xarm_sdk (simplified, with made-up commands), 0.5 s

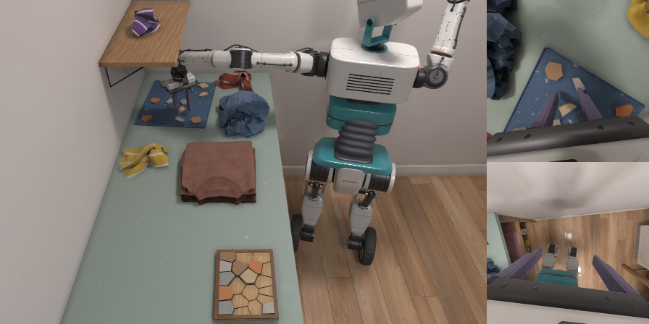R 371 -30 374, 0 0 -100, 0 -100 0, 128. L -53 778 43, 1 0 -100, -74 68 -1, 49. Base. Camera -1442 175 1060, 73 17 -67, 23 -97 0
right.set_servo_cartesian([370.7, -29.6, 373.6, -179.9, 0.0, 0.0])
right.set_gripper_position(850)
left.set_servo_cartesian([-52.8, 778.0, 43.2, -179.5, 0.0, -132.6])
left.set_gripper_position(323)
base.move(0.0, 0.0, 0.0)

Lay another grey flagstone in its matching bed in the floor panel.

left.set_servo_cartesian([-81.4, 792.0, 42.0, -180.0, -0.1, -119.0])
base.move(0.0, -0.1, 0.0)
